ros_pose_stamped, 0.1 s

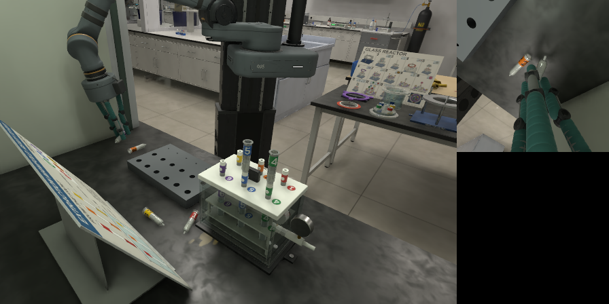R 151 -490 67, -4 23 -97, 63 -75 -20, 23. Camera 1062 -300 485, -86 17 -48, 17 98 5
pose: {position: {x: 0.1509, y: -0.4903, z: 0.0673}, orientation: {x: -0.935, y: -0.334, z: -0.021, w: 0.116}}
gripper: {position: 0.0229}

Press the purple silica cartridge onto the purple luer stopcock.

pose: {position: {x: 0.1850, y: -0.4665, z: 0.0822}, orientation: {x: -0.943, y: -0.280, z: -0.026, w: 0.180}}
gripper: {position: 0.0000}
